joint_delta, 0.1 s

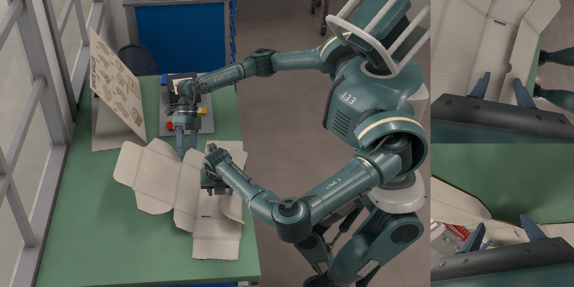R joints 63 36 -64 72 -83 70 -126, 569 -139 901, 7 59 -80, -46 -69 -56, 76. L joints 76 32 -88 93 91 -66 -35, 467 43 890, -3 -38 -92, -100 5 1, 51. Torso joints 402. Base. Camera 500 1214 2044, -1 -77 -64, -100 5 -3

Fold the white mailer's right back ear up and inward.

R543471462500482580522484 L489498489496479515501499 T499 B500500500
